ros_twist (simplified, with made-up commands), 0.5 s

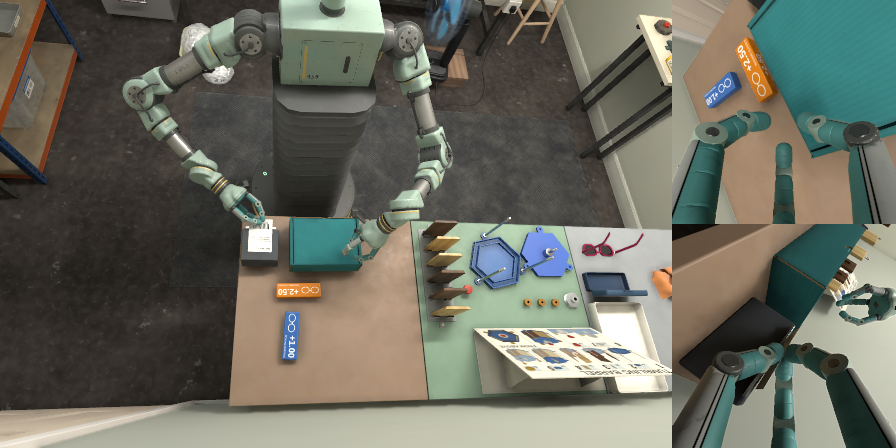R 425 -217 85, 61 73 -31, 20 23 95, 0, tips 0 -8 146, 5 5 146, -6 4 146. L 571 67 151, 24 -53 -81, -95 5 -31, 31, tips 0 24 147, 20 -12 147, -20 -12 146. Base. Camera 933 -185 1304, -36 17 -92, 9 99 14

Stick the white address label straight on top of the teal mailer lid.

right_twist: {linear: {x: 0.016, y: 0.056, z: 0.109}, angular: {x: 0.01, y: 0.06, z: 0.01}}
right_gripper: {position: 0.000}
right_thumb: {thumb_x: 0.000, thumb_y: 0.000, thumb_z: 0.000}
right_index: {index_x: 0.000, index_y: 0.000, index_z: 0.000}
right_middle: {middle_x: 0.000, middle_y: 0.000, middle_z: 0.000}
left_twist: {linear: {x: 0.000, y: 0.000, z: 0.000}, angular: {x: 0.00, y: 0.00, z: 0.00}}
left_gripper: {position: 0.031}
left_thumb: {thumb_x: 0.000, thumb_y: 0.000, thumb_z: 0.000}
left_index: {index_x: 0.000, index_y: 0.000, index_z: 0.000}
left_middle: {middle_x: 0.000, middle_y: 0.000, middle_z: 0.000}
cmd_vel: {linear: {x: 0.000, y: 0.000}, angular: {z: 0.000}}
